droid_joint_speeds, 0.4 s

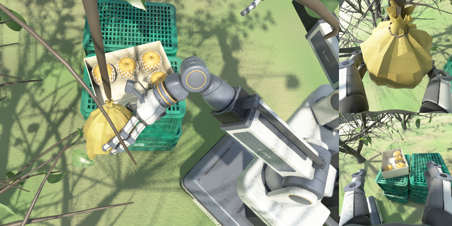R joints 33 89 147 70 -96 4, 628 -279 1047, 43 84 -34, 86 -49 -12, 126, tips 0 -75 146, 12 74 147, -12 74 147. L joints 20 118 26 -42 -80 94, 483 496 1210, 25 79 -57, 60 -58 -55, 104, tips 0 60 146, 12 -64 147, -12 -58 147. Torso joints 633. Camera 285 604 1847, 20 -35 -91, -71 -70 12

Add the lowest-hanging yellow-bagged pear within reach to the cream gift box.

[0.00, 0.00, 0.000, 0.00, 0.00, 0.00, 0.00, 0.000, 0.000, 0.000, 0.000, 0.000, 0.000, 0.000, 0.000, 0.000, -0.10, -0.12, -0.005, -0.67, 0.03, -0.38, 0.30, 0.000, 0.000, 0.000, 0.000, 0.000, 0.000, 0.000, 0.000, 0.000, 0.000]
